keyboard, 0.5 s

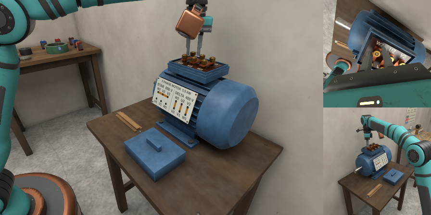R 118 177 701, 0 100 0, 99 0 -14, 28. Base. Camera 489, -1 52 86, 100 1 0

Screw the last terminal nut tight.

> q55
